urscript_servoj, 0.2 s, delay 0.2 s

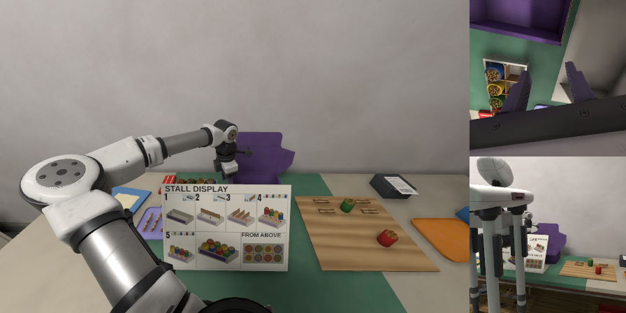R joints -60 111 90 108 70 83 -161, 710 32 1032, 0 0 -100, -91 -41 0, 49. Torso joints 675. Base. Camera 258 0 1483, 81 0 -58, 0 -100 0
servoj([-1.0413, 1.9446, 1.5784, 1.8832, 1.2185, 1.4509, -2.8074])
rq_move(141)
set_torso([0.675])
set_base([0.000, 0.000, 0.0000])

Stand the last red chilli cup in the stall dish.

servoj([-0.8102, 1.9362, 1.5785, 1.8661, 1.2176, 1.4600, -2.8256])
rq_move(133)
set_base([0.000, 0.000, 0.0001])
